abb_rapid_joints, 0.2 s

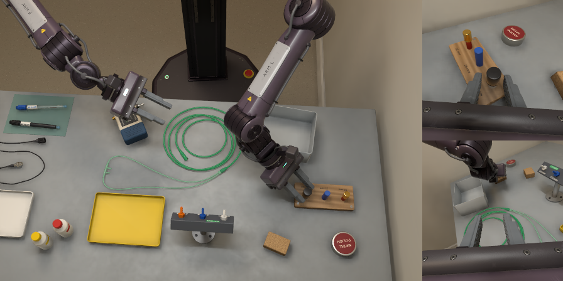R joints 47 70 -59 113 -31 19 -108, 505 -109 975, 31 85 -42, 89 -41 -17, 34. L joints 87 6 -127 54 -72 -35 18, 682 248 840, 52 64 -57, 78 -63 0, 35. Torso joints 700. Camera 1042 14 1950, -42 0 -91, 3 100 -2
T_ROB_R: MoveAbsJ [47.5,70.1,-59.0,113.4,-30.7,19.4,-108.3], vmax, fine, tool0;
T_ROB_R: g_MoveTo 34.2;
T_ROB_L: MoveAbsJ [87.0,6.2,-127.0,54.0,-71.9,-34.9,17.8], vmax, fine, tool0;
T_ROB_L: g_MoveTo 35.1;
Set_torso [700.5];

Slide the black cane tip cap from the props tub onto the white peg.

T_ROB_L: MoveAbsJ [87.1,6.3,-126.9,54.2,-72.1,-34.9,17.9], vmax, fine, tool0;
